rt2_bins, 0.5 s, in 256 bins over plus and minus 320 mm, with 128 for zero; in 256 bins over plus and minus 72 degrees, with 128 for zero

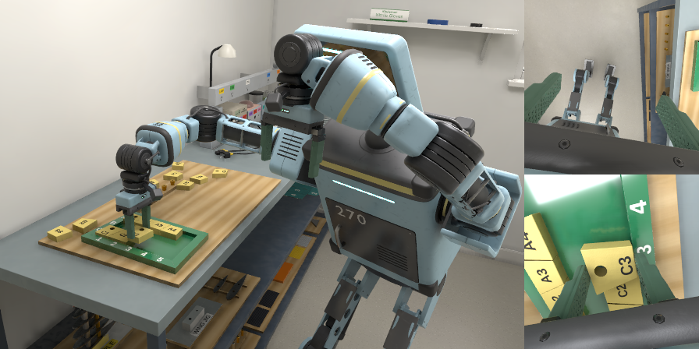R 499 -483 913, 0 0 -100, 95 30 0, 53. L 430 -35 1225, 1 0 -100, 0 -100 0, 110. Base. Camera 1066 452 1513, -70 -61 -37, -67 74 6

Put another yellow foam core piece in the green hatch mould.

0 129 128 120 128 128 128 135 128 128 128 128 128 128 0 128 128 128
